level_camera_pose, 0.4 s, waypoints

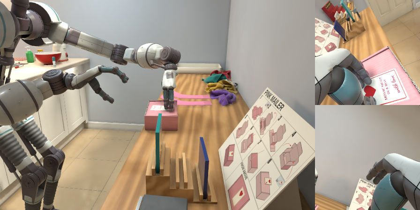R -169 246 949, 82 57 -3, 56 -81 -17, 95, tips 21 0 153, 30 115 155, 6 115 154. L 46 380 1154, 0 100 7, -3 -7 100, 31, tips 21 -32 153, 30 -83 154, 6 -84 154. Base. Camera 476, 0 32 95, 100 1 0
R458562487582557497556419483095t500500500i500500500m500500500 L512595539500600507497493600031t500500500i500500500m500500500 B500500500

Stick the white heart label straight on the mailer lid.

R458562487582557497556419483094t500501500 L512596539499600507497493600032t500499500i500499500
